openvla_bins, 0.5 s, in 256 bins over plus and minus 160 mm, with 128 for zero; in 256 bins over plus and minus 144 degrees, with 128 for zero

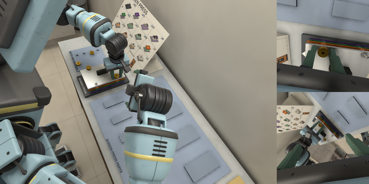R -20 -14 644, -30 -16 94, -26 96 8, 110. L -110 -84 894, -10 54 83, -92 28 -29, 32. Base. Camera 1631, 10 -54 -83

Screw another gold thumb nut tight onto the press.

128 128 128 128 128 128 254 128 128 128 133 101 86 75 128 128 128
